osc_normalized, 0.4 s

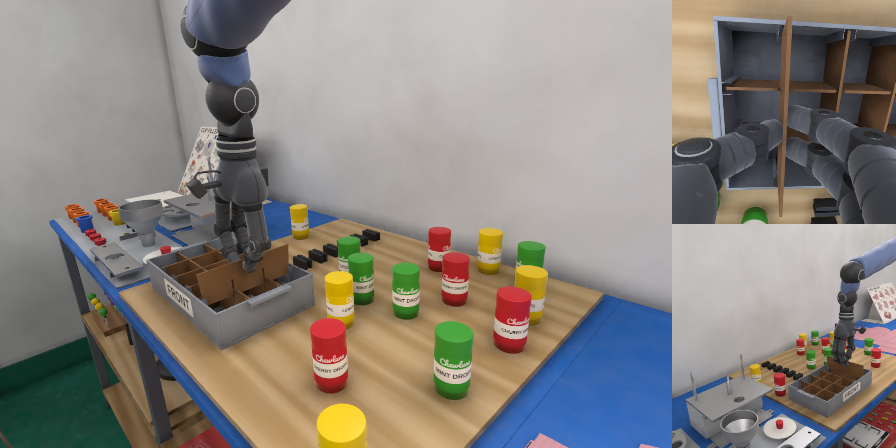R 568 -1 118, -2 8 -100, -16 98 8, 0, tips 0 -11 176, 15 9 178, -15 10 178. Base. Camera 373 -635 388, 49 81 -32, 85 -53 -5

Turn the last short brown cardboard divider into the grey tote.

[-0.003, -0.002, -0.209, 0.000, 0.000, 0.000, 1.00, 0.000, 0.000, 0.000, 0.000, 0.000, 0.000, 0.000, 0.000, 0.000, 0.000, 0.000, 0.000]
